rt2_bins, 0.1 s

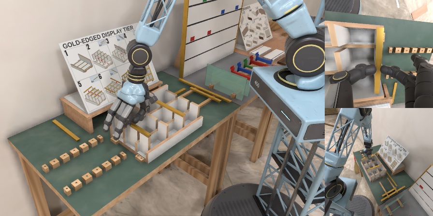R 634 -89 119, 13 9 -99, 78 61 16, 8, tips 0 -18 158, 30 95 176, 0 13 160, -30 95 176. Base. Camera 674 797 768, -15 -82 -55, -99 16 3

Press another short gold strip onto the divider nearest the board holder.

0 129 128 128 128 128 128 255 128 128 128 128 128 128 128 128 128 128 128 128 128 128 128
